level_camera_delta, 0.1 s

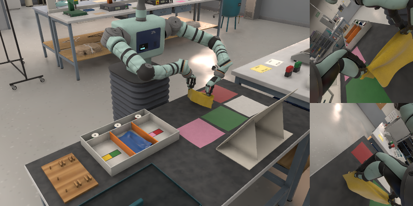R 226 750 1508, 1 100 0, 77 -1 64, 0, tips 13 31 105, 16 41 105, 4 39 104. L 327 742 1398, 0 100 0, 76 0 64, 0, tips 13 -36 103, 16 -47 104, 4 -46 104. Base. Camera 856, 0 50 87, 100 0 0

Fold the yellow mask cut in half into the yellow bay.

R503490492500500500500t502520492i500487494m500496498 L504491494500500500500t502487495i500510496m500503499 B500500500
